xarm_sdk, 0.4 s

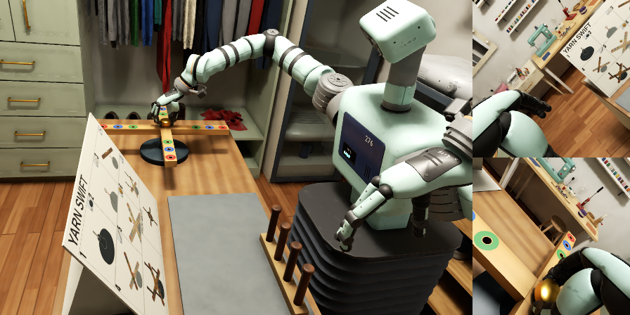R 552 -381 117, -1 0 -100, 100 2 -1, 24, tips 13 22 104, 18 58 105, 3 59 105. L 381 431 371, 0 0 -100, -100 0 0, 81, tips 13 10 103, 18 -89 104, 3 -90 105. Base. Camera 647 684 626, -27 -83 -50, -96 24 13
right.set_servo_cartesian([552.1, -380.8, 116.9, -179.4, 0.1, 91.1])
right.set_gripper_position(251)
right.move_thumb(12.8, 21.7, 104.0)
right.move_index(17.9, 57.6, 105.0)
right.move_middle(2.9, 58.6, 105.1)
left.set_servo_cartesian([381.0, 431.2, 371.0, 179.8, -0.1, -89.9])
left.set_gripper_position(850)
left.move_thumb(12.7, 10.3, 103.3)
left.move_index(17.8, -89.0, 104.3)
left.move_middle(3.5, -89.5, 105.2)
base.move(0.0, 0.0, 0.0)

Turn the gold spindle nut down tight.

right.set_servo_cartesian([554.8, -382.5, 117.8, -179.6, 0.2, 40.9])
right.set_gripper_position(108)
right.move_thumb(14.0, 32.9, 101.8)
right.move_index(16.9, 49.8, 103.5)
right.move_middle(3.6, 53.1, 104.2)
left.set_servo_cartesian([380.9, 431.5, 370.9, 179.9, -0.1, -89.9])
base.move(0.1, 0.0, 0.0)
